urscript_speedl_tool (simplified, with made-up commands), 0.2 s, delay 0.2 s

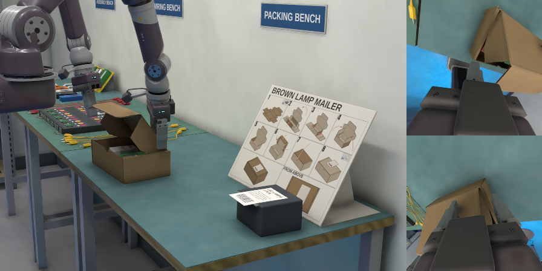R -129 429 1628, -2 97 25, 28 24 -93, 78. L -350 389 1772, 17 97 -16, 69 -24 -68, 0. Base. Camera 546, 0 25 97, 100 0 0

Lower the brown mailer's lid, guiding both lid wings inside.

right: speedl(in_tool([-0.003, -0.001, -0.001, 0.00, 0.00, 0.00]), a=5)
right: rq_move(43)
left: speedl(in_tool([-0.055, 0.194, 0.047, 0.00, -0.13, 0.22]), a=5)
left: rq_move(254)
set_base([0.000, 0.000, 0.00])
